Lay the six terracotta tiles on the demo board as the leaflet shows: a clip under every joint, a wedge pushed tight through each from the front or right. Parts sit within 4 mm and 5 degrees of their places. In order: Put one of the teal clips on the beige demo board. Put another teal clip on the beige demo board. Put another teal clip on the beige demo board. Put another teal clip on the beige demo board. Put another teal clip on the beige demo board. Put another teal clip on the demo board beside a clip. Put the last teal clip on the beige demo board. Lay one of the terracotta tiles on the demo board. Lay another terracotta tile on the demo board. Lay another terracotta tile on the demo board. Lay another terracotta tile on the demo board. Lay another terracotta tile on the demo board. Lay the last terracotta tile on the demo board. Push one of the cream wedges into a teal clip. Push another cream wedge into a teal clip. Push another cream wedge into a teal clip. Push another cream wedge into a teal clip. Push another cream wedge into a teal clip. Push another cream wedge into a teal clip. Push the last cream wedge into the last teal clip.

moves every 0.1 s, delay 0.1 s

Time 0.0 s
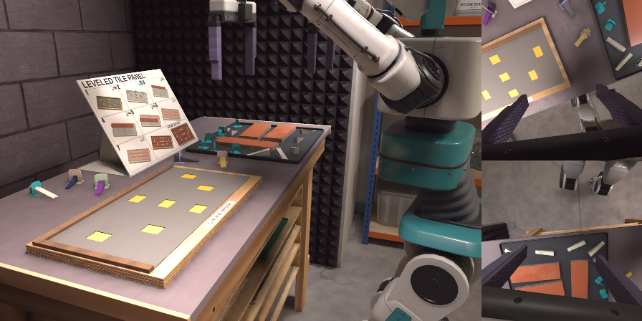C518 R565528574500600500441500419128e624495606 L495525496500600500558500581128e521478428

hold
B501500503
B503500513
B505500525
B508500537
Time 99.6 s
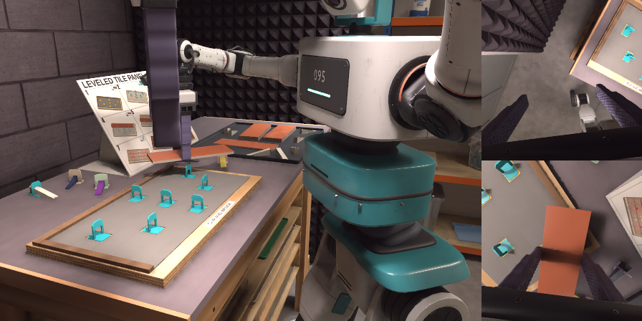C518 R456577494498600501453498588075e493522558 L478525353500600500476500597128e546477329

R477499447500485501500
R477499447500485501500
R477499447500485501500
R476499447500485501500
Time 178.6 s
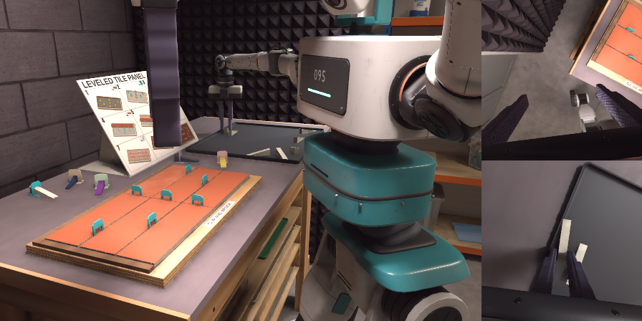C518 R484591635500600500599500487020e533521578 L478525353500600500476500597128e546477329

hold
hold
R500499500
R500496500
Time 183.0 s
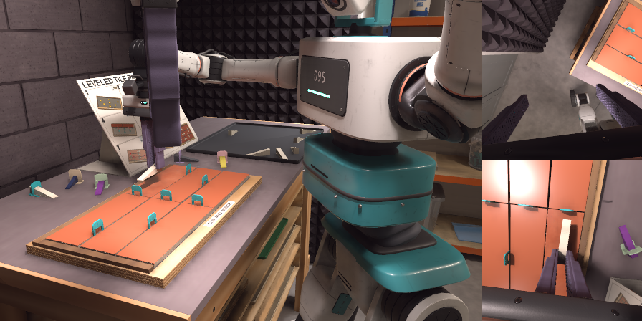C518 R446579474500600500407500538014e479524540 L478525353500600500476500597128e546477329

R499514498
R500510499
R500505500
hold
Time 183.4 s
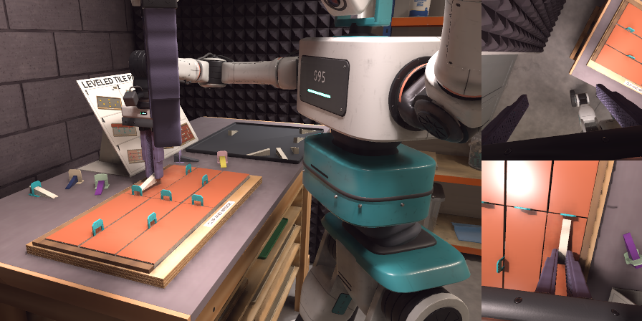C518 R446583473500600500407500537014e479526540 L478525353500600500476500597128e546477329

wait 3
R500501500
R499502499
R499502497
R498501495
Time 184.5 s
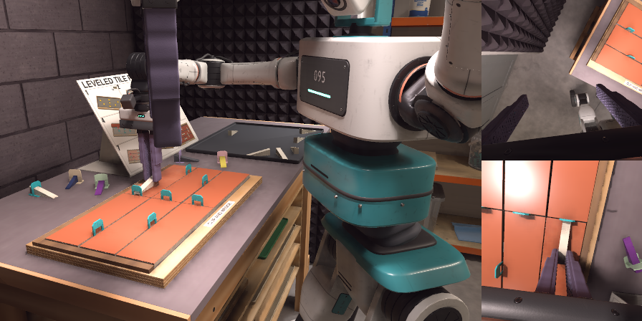C518 R445584471500600500407500537014e477527537 L478525353500600500476500597128e546477329

R498500495
R498500495
R498501495
R498501495
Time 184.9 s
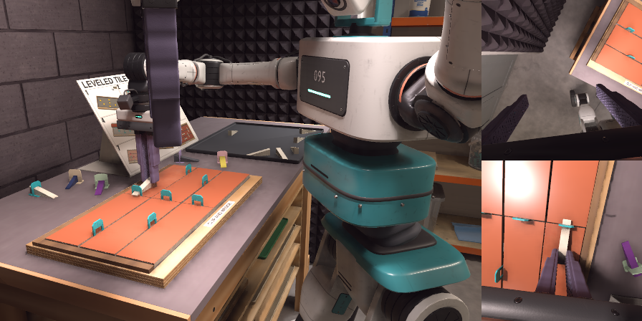C518 R444584468500600500407500537014e476527535 L478525353500600500476500597128e546477329

R498501495
R498501495
R498501496
R498501496
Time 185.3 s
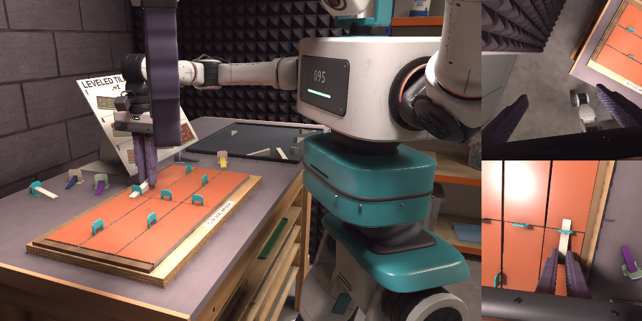C518 R443584466500600500407500537014e475527533 L478525353500600500476500597128e546477329

R498501495
R499501495
R498501495
R498501495499500500500
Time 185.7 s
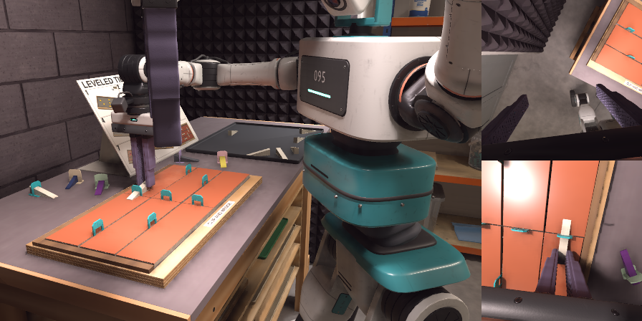C518 R442585464500600500407500537014e474527531 L478525353500600500476500597128e546477329

R498501495
R498501495
R498501495
R498501495
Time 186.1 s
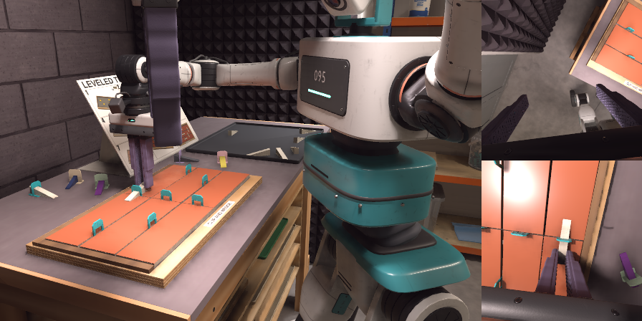C518 R442585463500600500407500537014e474527530 L478525353500600500476500597128e546477329

R498501493
R497501492
R496501491
R500501499499500501500
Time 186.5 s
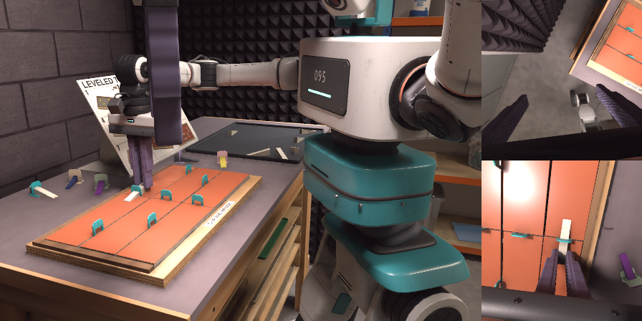C518 R441585463501600501407501537014e473527528 L478525354500600500476500597128e546477329

hold
hold
hold
hold
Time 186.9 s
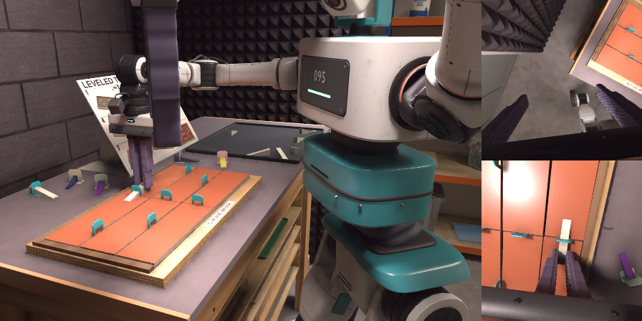C518 R441585463500600501407500537014e474527529 L478525353500600500476500597128e546477329

hold
R500500500500500500500
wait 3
R500500500500500500518
hold
hold
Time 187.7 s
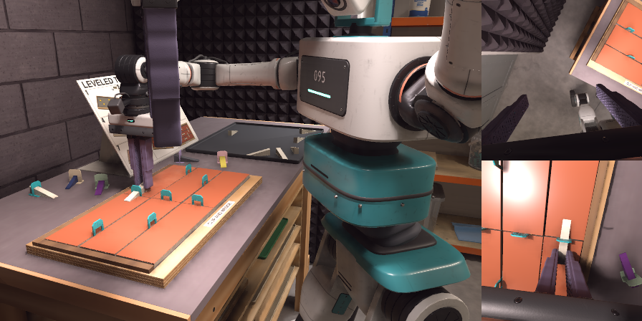C518 R442585463500600501407500537017e474527529 L478525353500600500476500597128e546477329

hold
hold
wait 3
R500496499499500500500
R500491500498499500500
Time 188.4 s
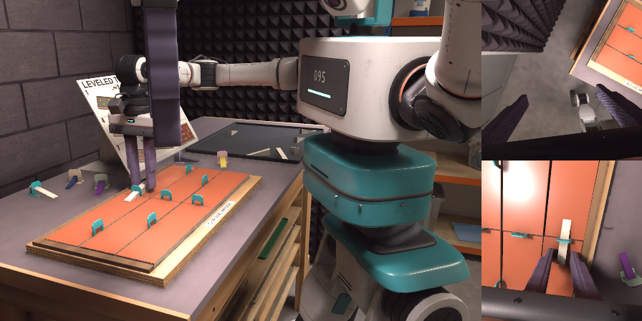C518 R442585463500600501407500537032e474527529 L478525353500600500476500597128e546477329

R502485504499498500500
R506481510500497500503
R511485520500494500500
R515492529500491500507
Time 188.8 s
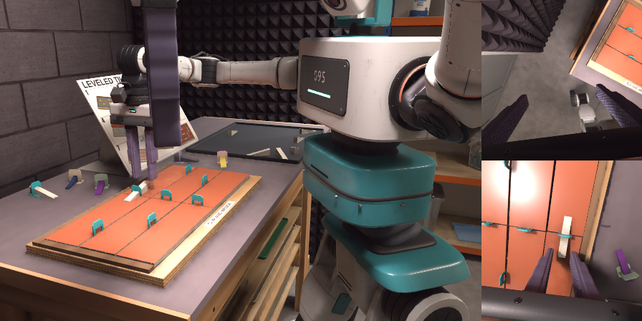C518 R443578466500600499406500533032e476524535 L478525353500600500476500597128e546477329

R520498538500488500500
R524500545500486500500
R526500548501485499500
R526500549501485499500
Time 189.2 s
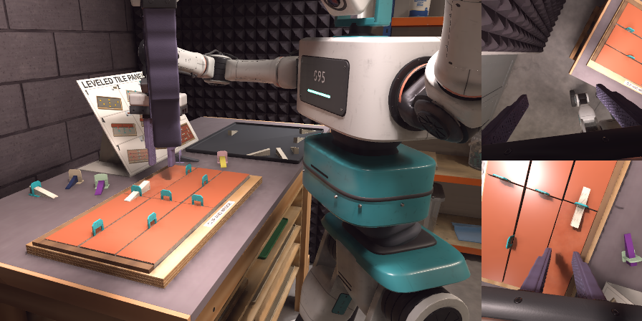C518 R453577484499600499401499515039e488524553 L478525353500600500476500597128e546477329

R526500550501485499500
R526500550501485499500
R526500549500485499500
R526500549500484499500
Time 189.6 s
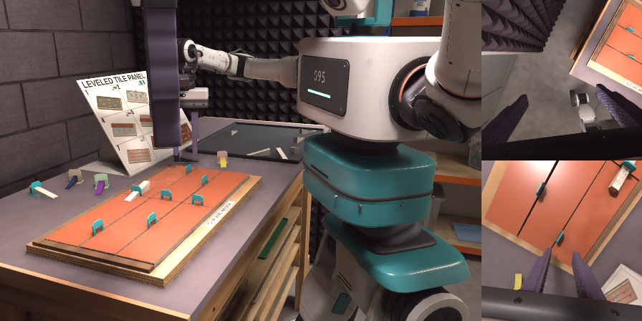C518 R464576505499600499400499491039e508523569 L478525353500600500476500597128e546477329

R526501549501485499500
R524500546501486499500
R521500539501487499500
R517500532501490500500
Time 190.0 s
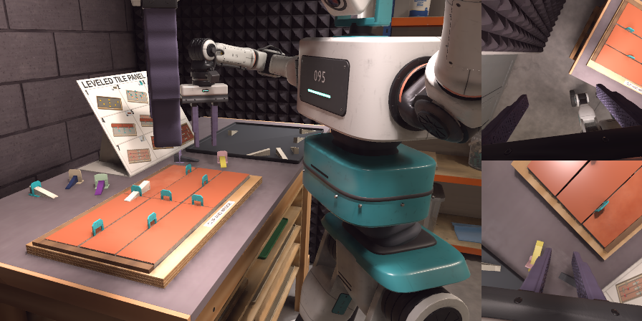C518 R476577526500600499405499469039e532521578 L478525353500600500476500597128e546477329

R511500522501493500500
R507500513500496499500e513502502
R503500506
hold
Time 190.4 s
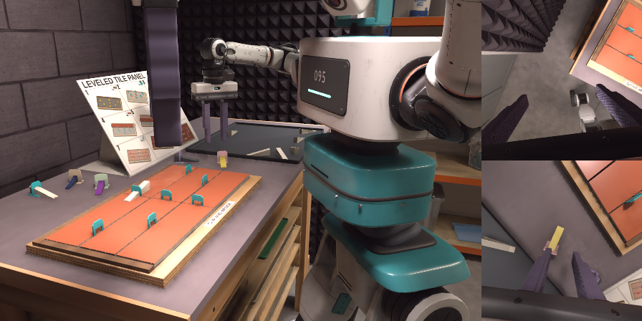C518 R480577534500600499408500460039e540520579 L478525353500600500476500597128e546477329

R500501500501500500500
hold
R500500500
hold
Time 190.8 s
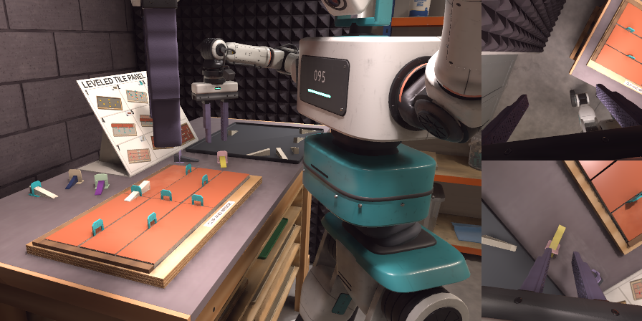C518 R480577535500600500408500460039e540521579 L478525353500600500476500597128e546477329

B499500500
B491500494
B477500483
B462501473
R503499502 L503498502 B451502466
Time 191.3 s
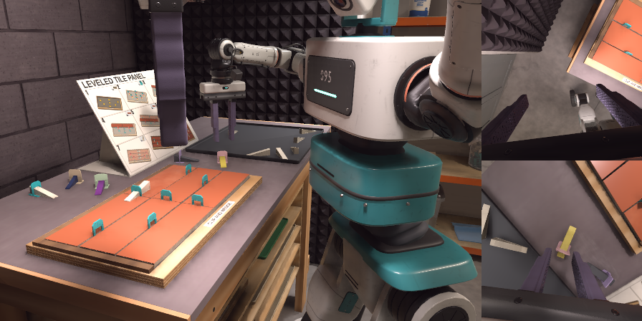C518 R493577541500600500407500464039e555521582 L482525360500600500480500598128e550477332

B447502463
L500500500 B450501465
B458501471
B471501479
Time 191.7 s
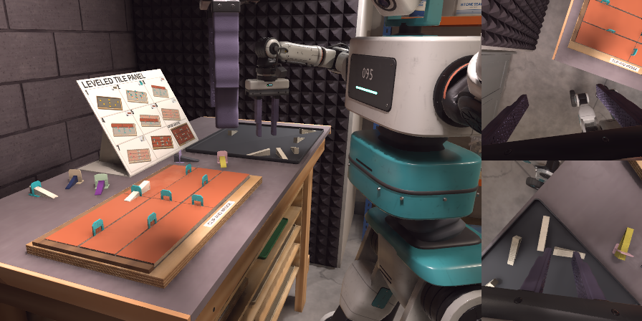C518 R526577554500600500403500474039e592520588 L496525375500600500491500600128e559477340

B487501490
L498502498
R497501499
hold
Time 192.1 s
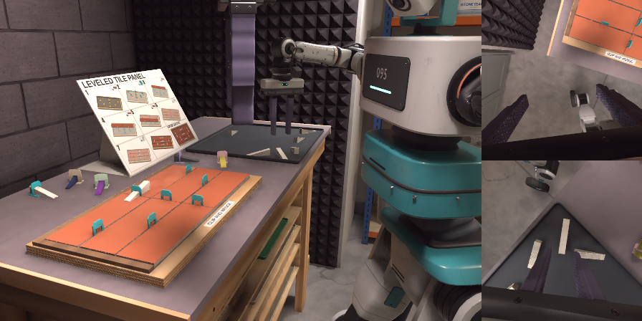C518 R531577555500600500403500476039e597521588 L498525376500600500492500600128e561477340

hold
hold
hold
R500503500500500500486
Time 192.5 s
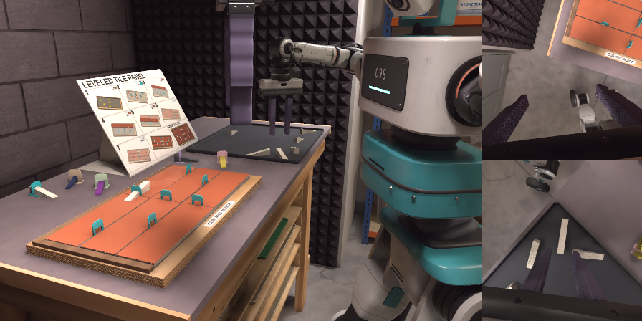C518 R531577555500600500403500476039e597521588 L498525376500600500492500600128e561477340

R501506501
R501511501
R501516500
R500521500
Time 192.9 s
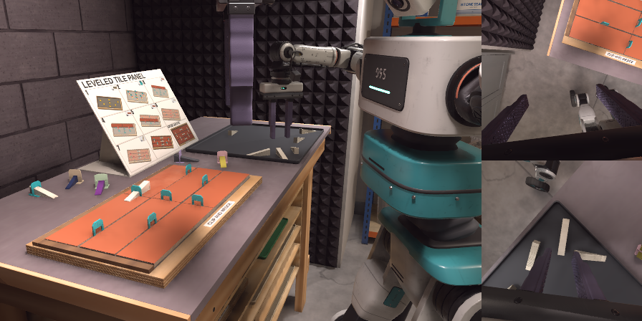C518 R531580555500600500403500476036e598520588 L498525376500600500492500600128e561477340

R500524500
R500523500
R500519500
R500512500
